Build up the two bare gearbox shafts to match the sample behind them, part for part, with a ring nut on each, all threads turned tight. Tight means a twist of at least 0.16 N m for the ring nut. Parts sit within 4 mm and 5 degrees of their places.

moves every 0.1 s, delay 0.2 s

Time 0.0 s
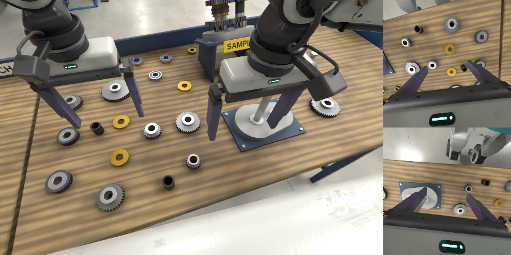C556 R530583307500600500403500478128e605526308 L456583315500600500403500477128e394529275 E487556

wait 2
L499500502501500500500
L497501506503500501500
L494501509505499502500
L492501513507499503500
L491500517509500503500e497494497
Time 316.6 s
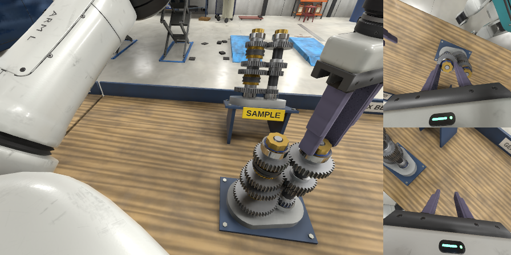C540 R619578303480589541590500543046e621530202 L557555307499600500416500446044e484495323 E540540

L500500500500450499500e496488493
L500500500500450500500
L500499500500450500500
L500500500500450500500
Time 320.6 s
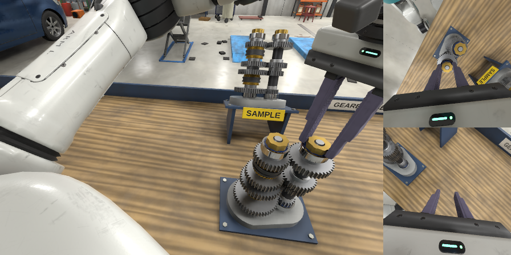C540 R619578303480589541590500543046e621530202 L557555307500600500444500583035e487505328 E540540

L500500500500501500511
hold
hold
hold
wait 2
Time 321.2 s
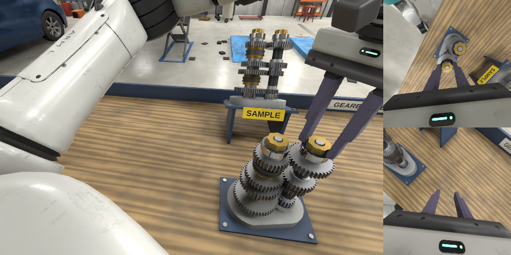C540 R619578303480589541590500543046e621530202 L557555307500600500445500584046e487505328 E540540

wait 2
L500500500500500500460
L500500500500500500460
L500500500500500500460
L500500500500500500460
L500500500500500500490
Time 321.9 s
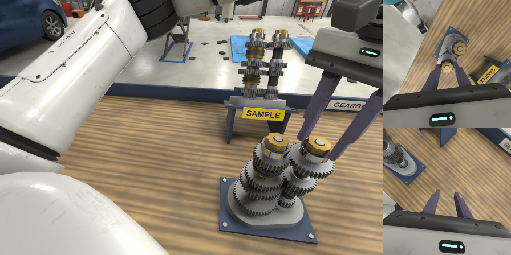C540 R619578303480589541590500543046e621530202 L557555307500600500445500584035e487505328 E540540

L500500500500500500490
L500500500500500500490
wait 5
L500500500500512500500
L500500500500524500500
L500500500500529500500e501502500
L500500500500528500500
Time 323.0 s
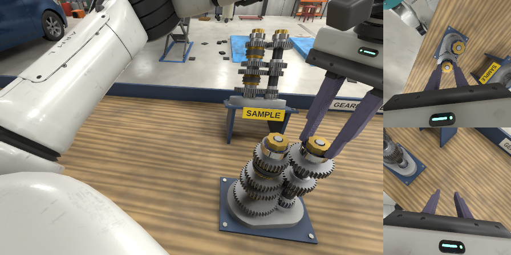C540 R619578303480589541590500543046e621530202 L557555307500600500455500589035e487505328 E540540

L500500500500517500500
L500500500500506500500
hold
L500500500500501500500
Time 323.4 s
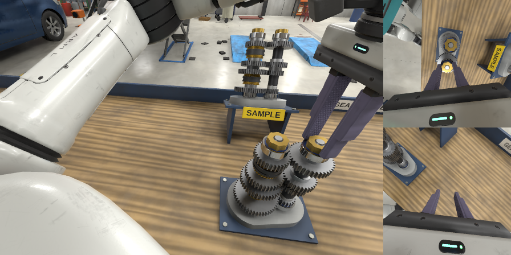C540 R619578303480589541590500543046e621529202 L557555307500600500485500599035e487506328 E540540

L500500500500501500511
hold
hold
hold
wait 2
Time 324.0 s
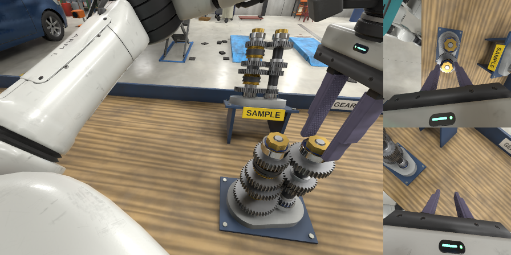C540 R619578303480589541590500543046e621529202 L557555307500600500485500599046e487506328 E540540

L495486501
L487474502
L472472503e477486504
L458478505e462482507
L451482506e455485508
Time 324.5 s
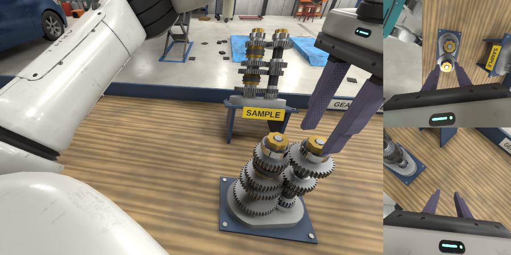C540 R619578303480589541590500543046e621529202 L554549307500600500486500599046e485504328 E540540

L450484506e456493509
L450484506e458499508
L449485506e455496503
L449485506e453494498
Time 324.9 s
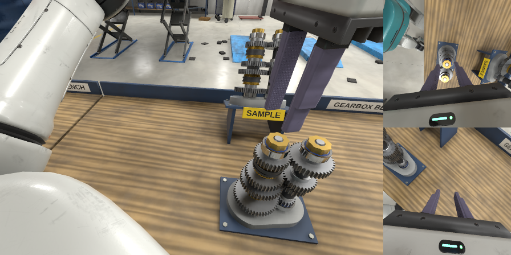C540 R619578303480589541590500543046e621530202 L532540310501600500486500599046e462499333 E540540

L449487506e455499498
L448493506e456508500
L449500506e457514500
L458505505e464514498
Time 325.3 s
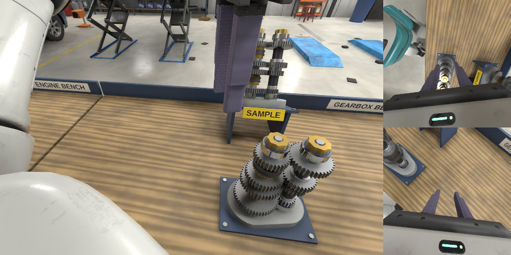C540 R619578303480589541590500543046e621530202 L513535312501600500486500599046e447498332 E540540

L469508503e472511497
L483506501
hold
hold
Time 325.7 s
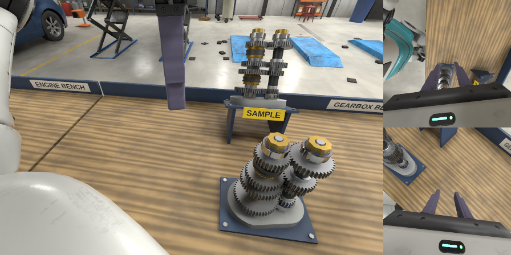C540 R619578303480589541590500543046e621530202 L495536314501600500486500599046e430504332 E540540

hold
hold
hold
hold
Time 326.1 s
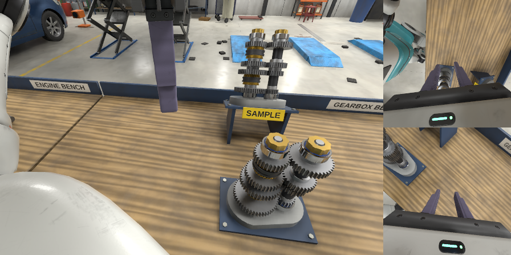C540 R619578303480589541590500543046e621530202 L493537314500600500486500599046e429504332 E540540

hold
hold
hold
hold
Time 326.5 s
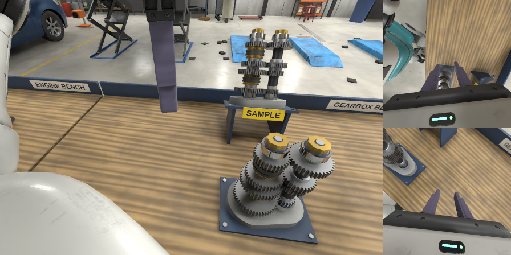C540 R619578303480589541590500543046e621530202 L493537314500600500486500599046e429504332 E540540

hold
hold
hold
hold
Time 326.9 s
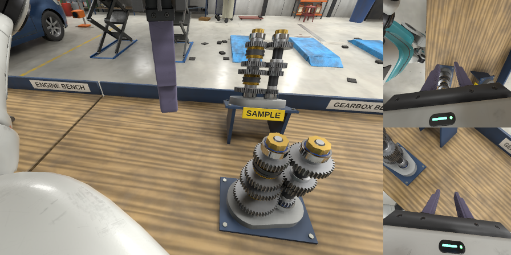C540 R619578303480589541590500543046e621530202 L493537314500600500485500599046e429504332 E540540

done
